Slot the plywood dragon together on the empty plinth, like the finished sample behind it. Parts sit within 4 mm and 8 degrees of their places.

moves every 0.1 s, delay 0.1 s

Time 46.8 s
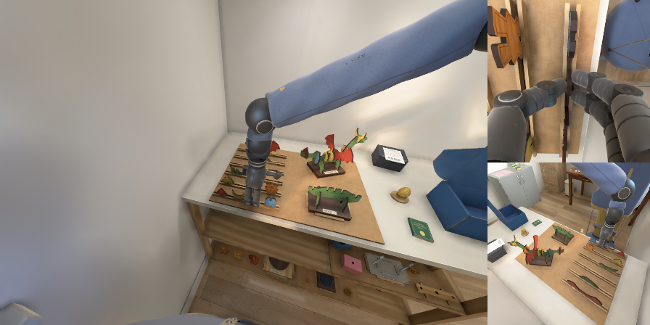C540 R511633355499600499472499404004t500486677i515512678m485513678e604493333

Rt500511495i500492496m500492497
Rt500522488i500483491m500484492
Rt500529483i500478488m500478488
R499497500t500527484m500478489
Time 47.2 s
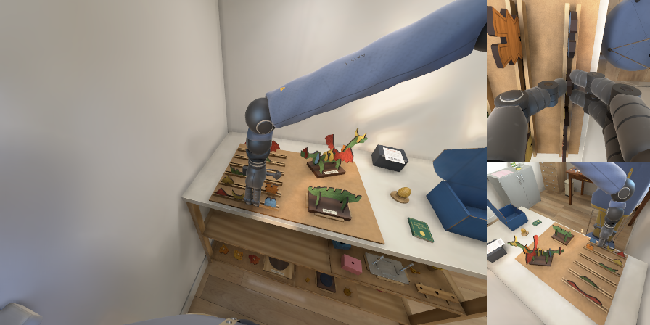C540 R511633355499600499472498404000t500488676i515510678m485512678e604493333

R499490500t500527485
R499480499i500478490
R500469499501495500500
R502461499501490500500e505474482
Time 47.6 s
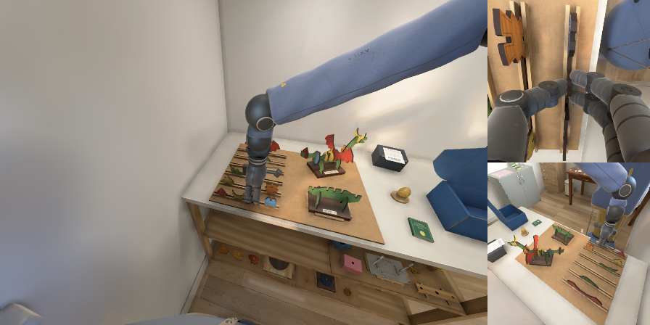C540 R511627354499600499472499404000t500489675i515510677m485511677e606488330

R505459499500485500500e506471479
R509462499500482499500e509473478
R515466500500481499500e513478477
R519468500500481500500e517480476
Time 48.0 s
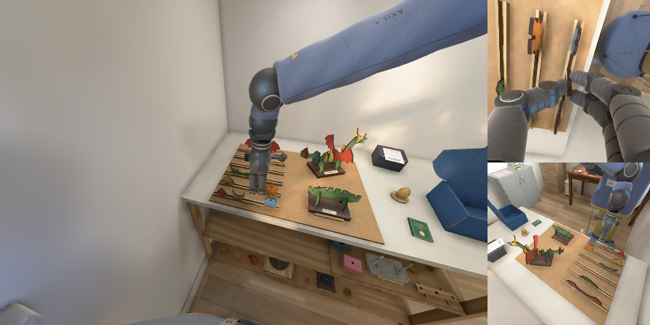C540 R515612355499600500495500400000t500489675i515510678m485511677e610477321

R523471499499481500500e520481475
R526474499500481500500e520484475
R529478499500481499500e522487475
R531481499500481499500e522489475
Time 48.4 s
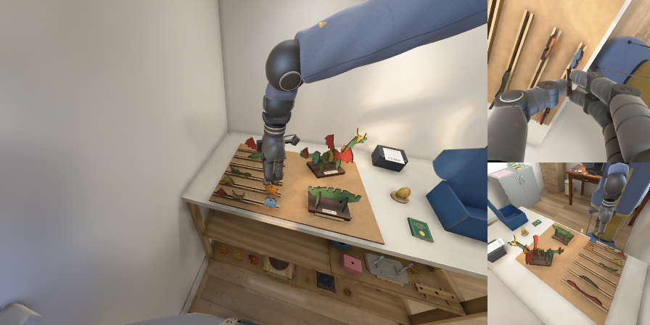C540 R525600355499600500522500403000t500489675i515510678m485511677e618469310

R533484499500481500500e523491474
R533486500500481500500
R535488500500481499500
R535491500500481499500
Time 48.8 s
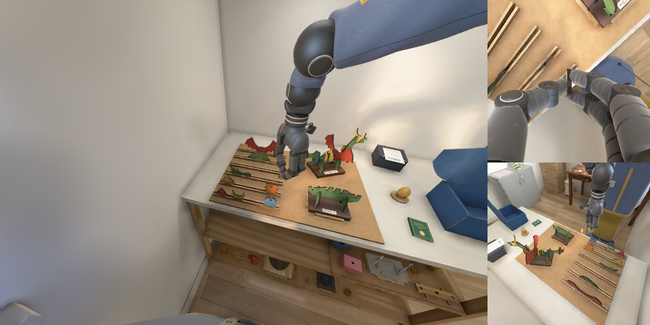C540 R539594355499600500548500413000t500489675i515510678m485511677e628466299

R535494499500482500500
R536495499500481500500e522499478
R536497499500481499500e519499479
R535499499500481499500e518501481
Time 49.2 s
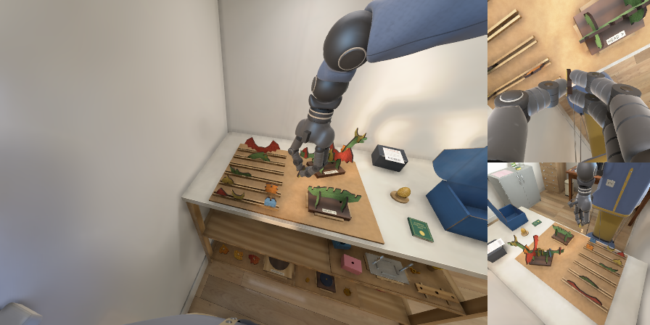C540 R555592355499600500570501429000t500489675i515510678m485511677e637465290

R535503500500481500500e520504482
R535506500500481500500
R534510499501481499500
R531513499501482499500e523518491
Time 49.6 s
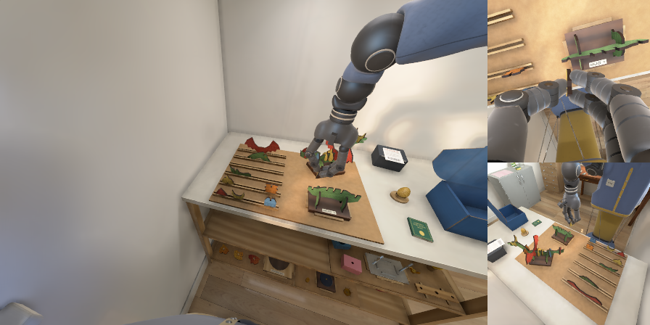C540 R568594355499600499585501448000t500489675i515510678m485511677e643466284

R524517500500484499500e525527500
R518520500500487500500
R509518500500492500500
R502514499
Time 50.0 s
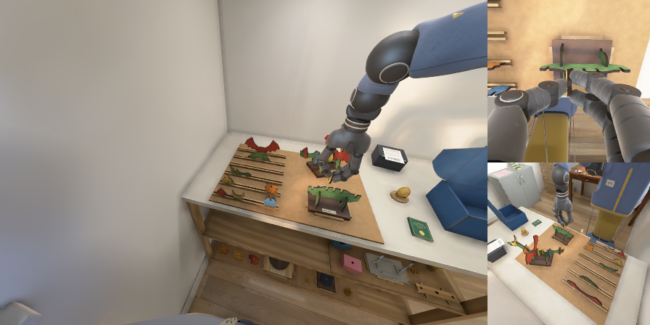C540 R580602355499600500596501470000t500489675i515510678m485511677e653476283

R498508499501499499500
hold
hold
hold
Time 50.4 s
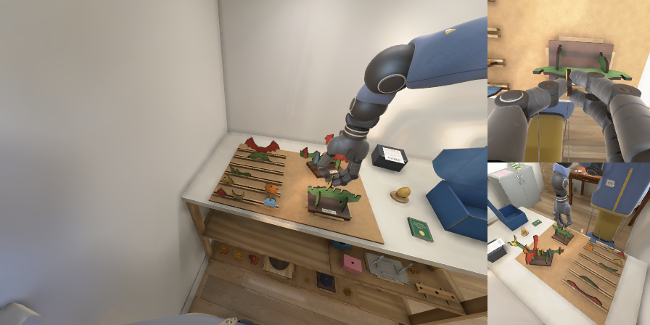C540 R580605355500600500596501472000t500489675i515510678m485511677e653477284

R498499499499501499500
R497499499499502497500
R497501500499502496500
R497503500499502495500
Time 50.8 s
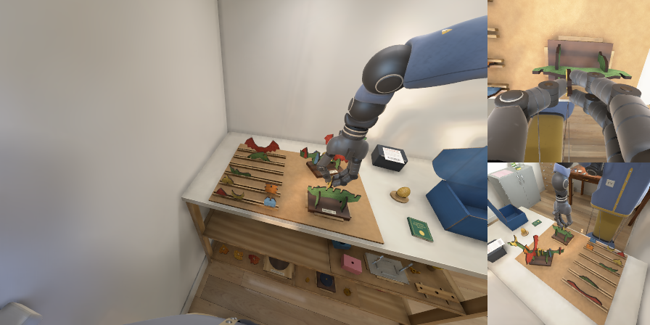C540 R580605355501600500596499471000t500489675i515510678m485511677e651476285

R498504499
R499504499499501498500
R500504499
R499504499
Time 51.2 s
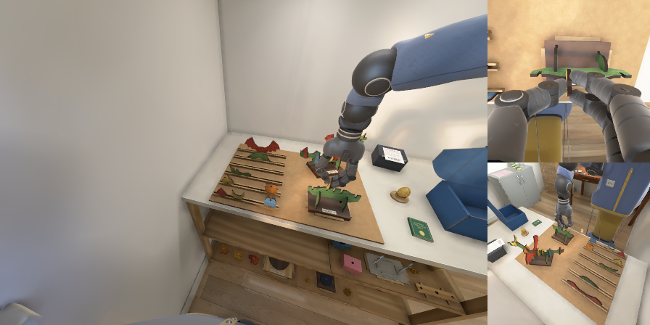C540 R580608355506600498595494469000t500489675i515510678m485511677e648476289

R498505499i500477489
R498505499
R498505500
R499504500
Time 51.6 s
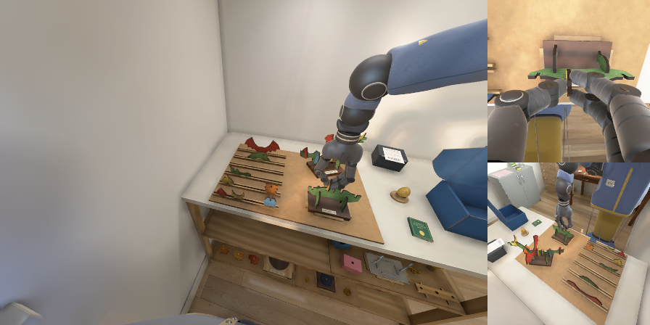C540 R580610355506600498595494469000t500489675i515510678m485511677e648477291

R499504500
R499504499
R499503499
R499501499
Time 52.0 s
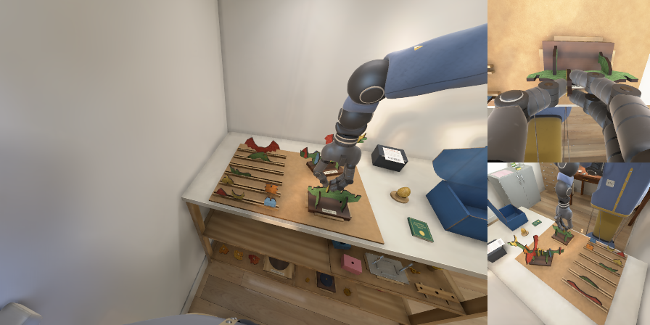C540 R580612355506600498595494469000t500489675i515510678m485511677e648478292

R499499499
hold
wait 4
Rt500517492i500486494m500487495
Rt500503499i500497499m500498499
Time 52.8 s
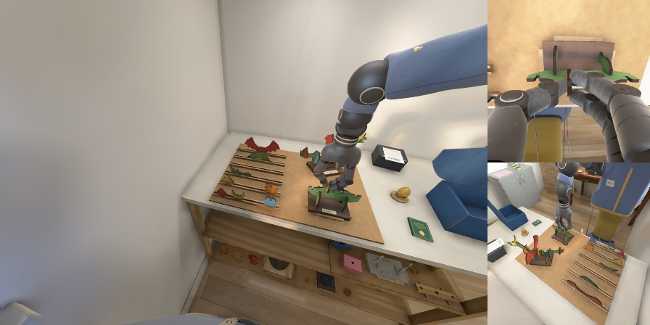C540 R580612355506600498595494469000t500489676i515510678m485511677e648478292

Rt500499500i500501500m500501500
Rt500498500i500502500m500502500
Rt500497500i500503500m500503500
Rt500497499i500503499m500503499
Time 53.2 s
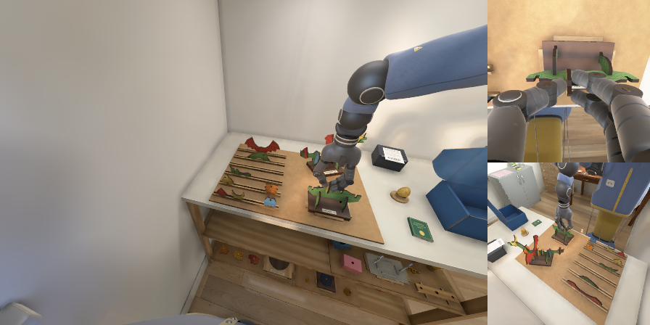C540 R580612355506600498595494469006t500485676i515513678m485514678e648478292

Ri500503500
Rt500498500i500503500m500502500
Rt500498501
Rt500498501i500502500m500501501
Rm500501501
hold
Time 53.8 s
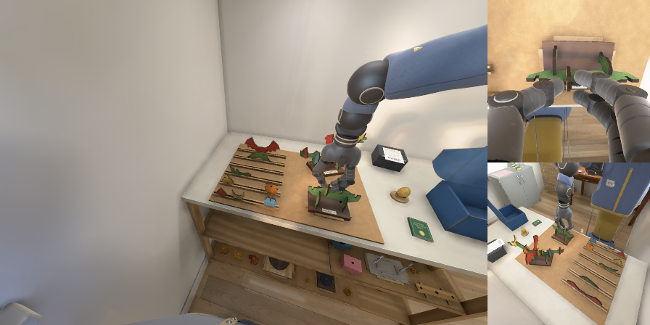C540 R580612355506600498595494469013t500482676i515517678m485518678e648478292

Rt500499500
R498495499
R498487500
R496476500501502500500
R493464501501506500500
R487458503500511500500e491482491
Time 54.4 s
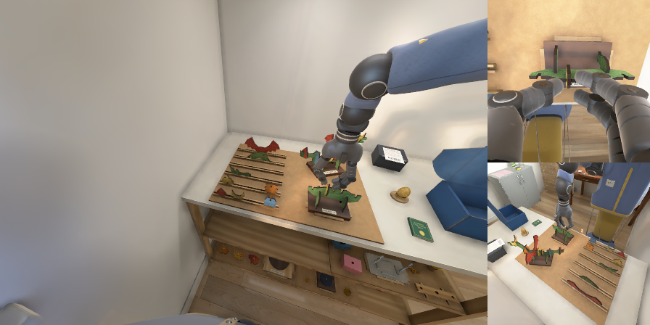C540 R579606355506600498594494467014t500481676i515517678m485518678e648475288

R477459507499515500500e484482499
R466466509499518501500e480486508
R459474511500519501500
R456482512500519500500
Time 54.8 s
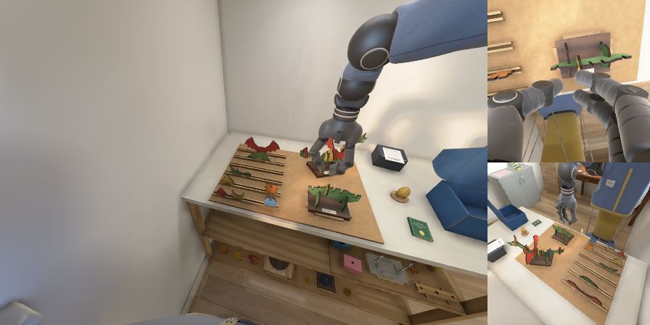C540 R569590359504600497584495446014t500481676i515518678m485518678e639468290

R454489512500519500500
R452494512500518501500e473501526
R451497512501518501500
R451500511501519501500
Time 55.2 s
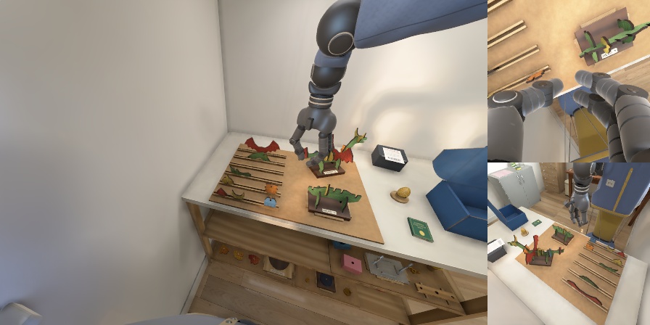C540 R552586363503600496569495428014t500481676i515518678m485518678e630467298

R452503512501519501500
R453506512501519501500e472510529
R452508512501518501500
R452509512501518500500
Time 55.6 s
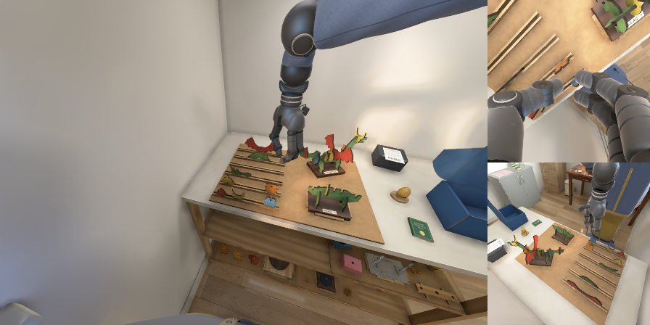C540 R530588369501600496544496410014t500481676i515518678m485518678e614470313

R453511512501519500500
R454513512501519501500e470516528
R454515511501519501500
R455516511501519501500
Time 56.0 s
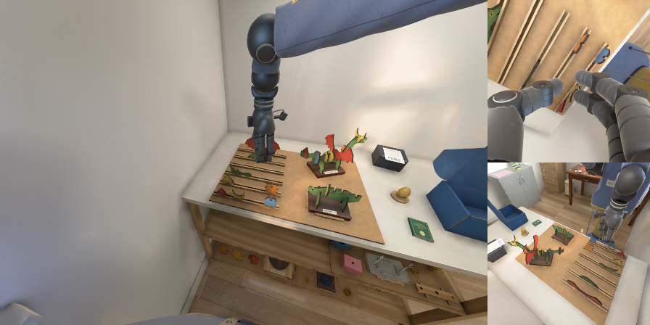C540 R511594374500600497518497402014t500481676i515518678m485518678e601476324

R455518511501518500500
R457520511502518500500
R458523510502518500500e468523522
R463526509501517501500e472524520
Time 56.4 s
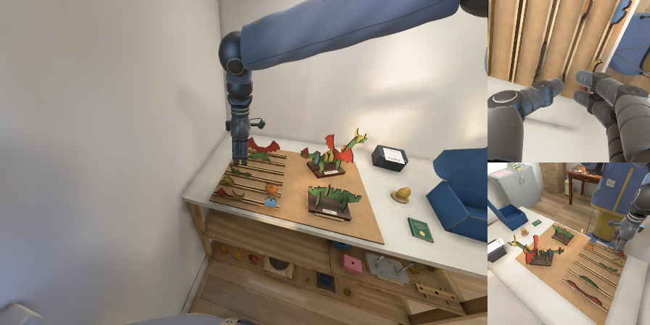C540 R493602378499600498491498400014t500481676i515518678m485518678e586485335

R471526506501514500500
R481525504501511500500
R490520502
R497514500
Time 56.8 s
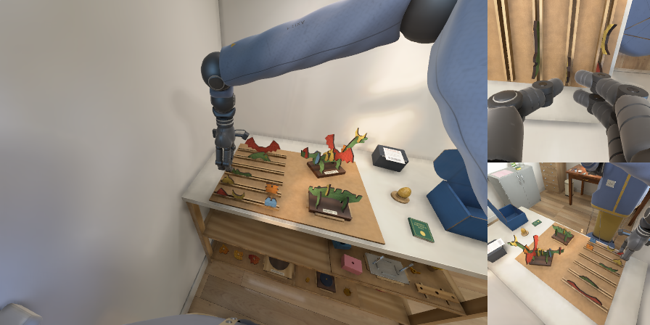C540 R482613381499600498473498404014t500481676i515518678m485518678e579493340

hold
hold
R499499500
hold
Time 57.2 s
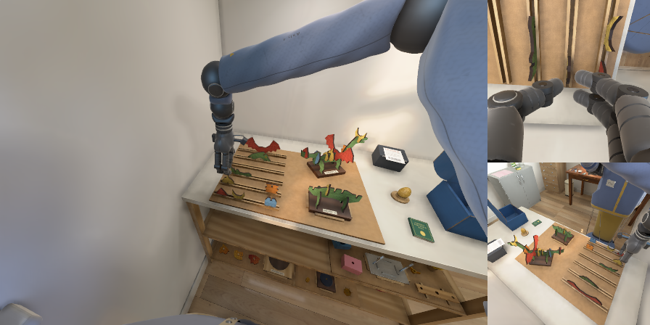C540 R482615381499600499473499404014t500481676i515518678m485518678e579494341

R499501499t500497500i500503500m500503500
R499506499501501500500
R499513499
R498520499
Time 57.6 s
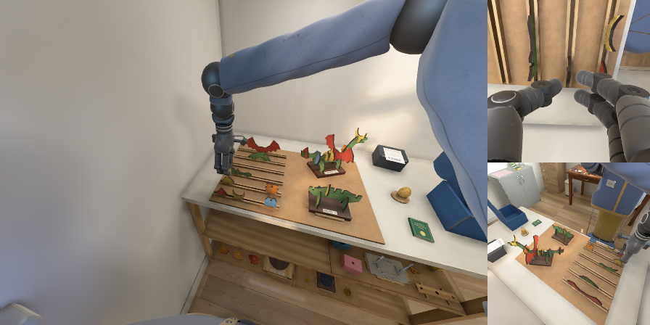C540 R482616381499600499472499404018t500479676i515519678m485520678e579495341

R498522498500501500500
R498520499
R499516499
R499512499
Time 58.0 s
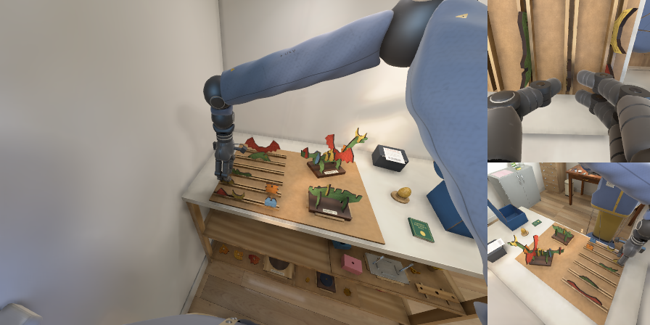C540 R482625381499600499471499404020t500478676i515520678m485520678e579501344

R499508499
hold
hold
hold
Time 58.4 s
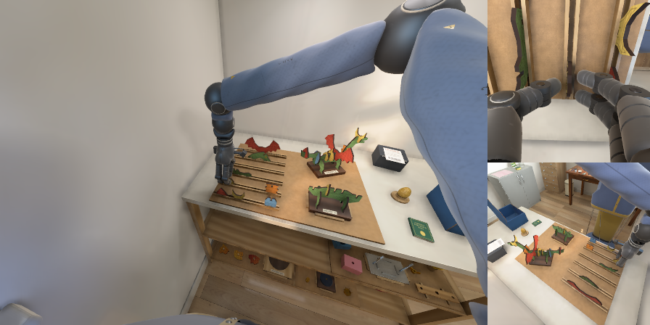C540 R482629381499600500471499404020t500478676i515520678m485521678e578503345

R500499499t500504500i500496500m500495500
hold
Rt500504500i500496500m500495500
Rt500504500i500496500m500494500
Rt500504500i500496500m500495500
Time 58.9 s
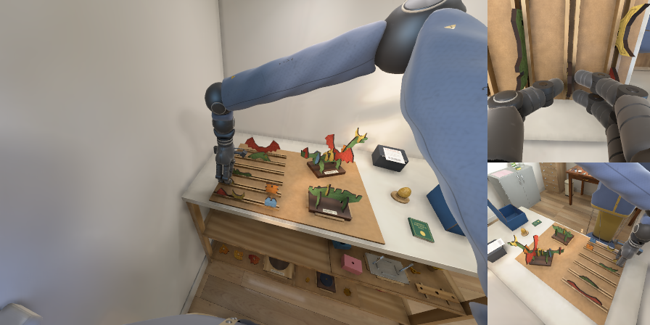C540 R482629381499600500471499404011t500482676i515516678m485515678e579503345

Rt500504500i500496500m500494500
Rt500504500i500496500m500494499
Rt500499500i500496500m500499499
Rt500499500i500495500m500500499
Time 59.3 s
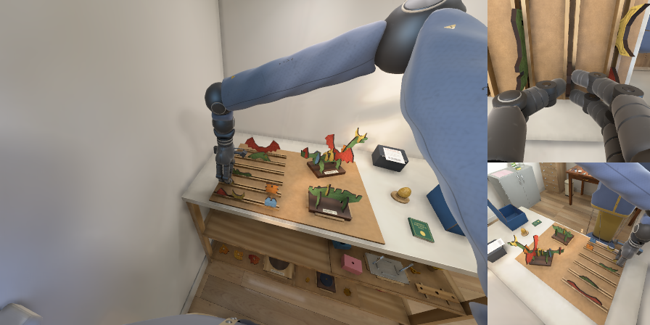C540 R482629381499600500471499404004t500486677i515512678m485511679e579503345

Rt500509496i500495498m500492497
Rt500522490i500488494m500484493
Rt500530484i500481490m500476489
R499496499t500529484i500479489
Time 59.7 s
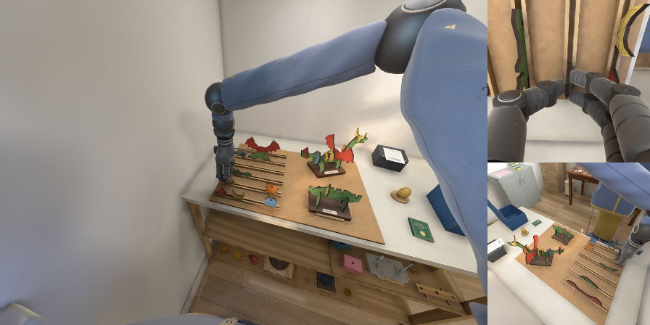C540 R482629381499600500471499404000t500487676i515510678m485510678e579503345

R499487499m500476488e499491497
R500475499500501500500
R503461498500505500500
R509454496500510500500
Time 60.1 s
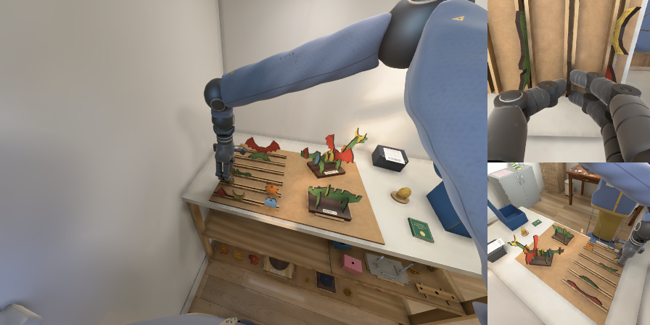C540 R482623381498600500470499405000t500488676i515510677m485510678e580498342

R518453494500515500500
R527458491500518500500e529480483
R535464490500520500500e533476478
R540469488500520499500e532469472
